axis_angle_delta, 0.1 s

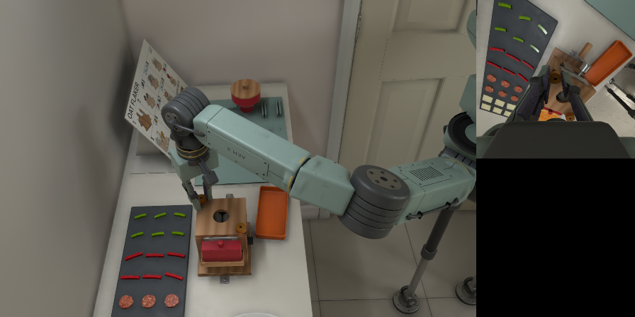R 792 -77 910, 0 0 -100, -94 -34 0, 21. Camera 781 599 1728, -8 -68 -73, -98 17 -5

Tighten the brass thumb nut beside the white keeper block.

position: 0.0 0.0 0.0; rotation: 0.24 -0.03 -0.97 0.1; gripper: 0.0
